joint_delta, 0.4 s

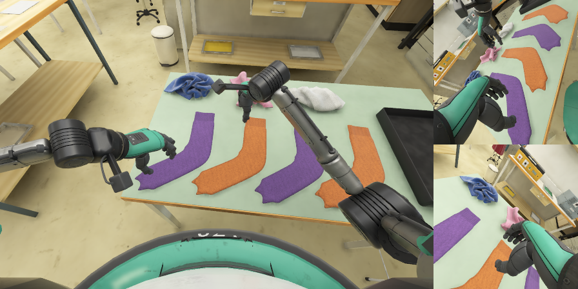R joints 29 20 -35 109 11 -88 37, 501 -87 938, -1 -1 -100, 100 4 -1, 52, tips 15 13 124, 21 80 125, 4 80 126, -12 81 122, -27 83 109. L joints 41 81 -66 142 48 -44 26, 319 154 929, 0 0 -100, -73 69 0, 52, tips 15 -13 124, 21 -80 125, 4 -80 125, -12 -81 122, -27 -83 109. Torso joints 327. Base. Head 0 54. Camera 93 0 1370, 54 0 -84, 0 -100 0

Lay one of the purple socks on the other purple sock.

R611403403320478550560501t499500500i500500500m500500499r500500500l500500500 L502550487440685591235501t500500500i500500500m500500500r500500500l500499500 B500500500
